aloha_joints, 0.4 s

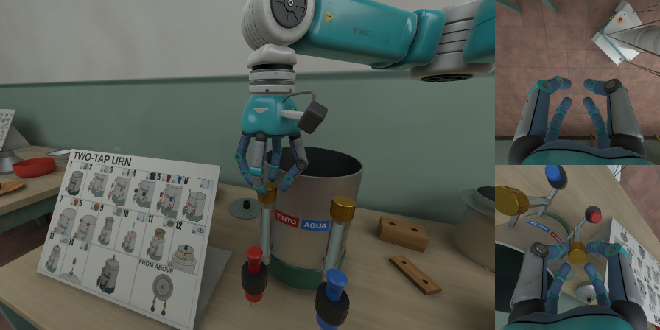R joints 67 59 -61 124 -93 94 -139, 369 -211 269, 0 0 -100, 81 58 0, 37, tips 0 -25 123, 25 0 123, 0 25 123, -25 0 123. L joints 60 88 -49 125 -80 92 -43, 354 353 332, 0 -1 -100, -10 -100 1, 30, tips 0 22 123, 22 0 123, 0 -22 123, -22 0 123. Torso joints 503. Base. Camera 156 -47 396, 80 -48 -35, -51 -86 0
[1.055, 1.532, -0.857, 2.188, -1.393, 1.601, -0.744, 0.24, 0.000, 0.022, 0.123, 0.022, 0.000, 0.123, 0.000, -0.022, 0.123, -0.022, 0.000, 0.123, 1.173, 1.031, -1.056, 2.159, -1.628, 1.635, -2.419, 0.29, 0.000, -0.025, 0.123, 0.025, 0.000, 0.123, 0.000, 0.025, 0.123, -0.025, 0.000, 0.123, 0.503, 0.000, 0.000, 0.000]

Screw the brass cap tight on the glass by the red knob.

[1.056, 1.532, -0.856, 2.188, -1.393, 1.602, -0.744, 0.24, 0.000, 0.022, 0.123, 0.022, 0.000, 0.123, 0.000, -0.022, 0.123, -0.022, 0.000, 0.123, 1.163, 1.029, -1.071, 2.157, -1.646, 1.617, -2.832, 0.29, 0.000, -0.026, 0.123, 0.026, 0.000, 0.123, 0.000, 0.025, 0.123, -0.025, 0.000, 0.123, 0.503, 0.000, 0.000, 0.000]
